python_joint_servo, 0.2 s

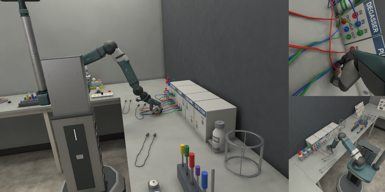R joints 102 59 100 -22 -36, -72 -592 3, -38 -12 -92, 28 -96 1, 2, tips 18 33 106, 19 58 109, 6 44 69. Torso joints 690. Base. Camera -1425 -339 588, 95 -11 -30, -14 -99 -8
arm.servo_j([1.778, 1.029, 1.746, -0.390, -0.626])
arm.gripper.move(0.002)
arm.move_thumb(0.018, 0.033, 0.106)
arm.move_index(0.019, 0.058, 0.109)
arm.move_middle(0.006, 0.044, 0.069)
torso.move(0.690)
base.move(0.000, 0.000, 0.000)

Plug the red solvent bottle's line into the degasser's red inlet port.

arm.servo_j([1.770, 1.040, 1.774, -0.489, -0.772])
arm.gripper.move(0.000)
arm.move_thumb(0.018, 0.034, 0.105)
arm.move_index(0.019, 0.054, 0.107)
